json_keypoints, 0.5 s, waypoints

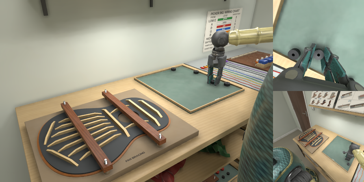R 554 -482 27, 0 0 -100, 100 8 0, 28. Base. Camera 63 554 501, 66 -60 -45, -68 -73 -2
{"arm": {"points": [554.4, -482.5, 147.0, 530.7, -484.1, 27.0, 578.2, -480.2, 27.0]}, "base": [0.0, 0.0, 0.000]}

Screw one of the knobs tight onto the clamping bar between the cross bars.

{"arm": {"points": [554.0, -481.4, 170.8, 544.0, -482.0, 50.8, 564.2, -480.4, 50.8]}, "base": [-0.1, 0.1, 0.000]}
